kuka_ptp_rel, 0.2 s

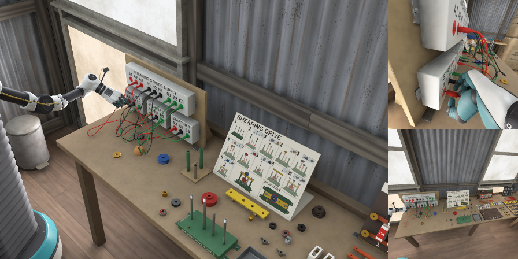R joints 39 19 43 -44 -74 127, 556 -576 78, 38 -42 -82, -49 -85 21, 9, tips 17 30 107, 18 64 108, 6 44 74, -10 40 66, -22 40 58. Torso joints 397. Base. Camera -1132 -1449 1271, 77 22 -59, 28 -96 0

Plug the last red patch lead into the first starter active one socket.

GRIP(9.9)
SET_little({little_x -0.1, little_y -0.1, little_z 1.4})
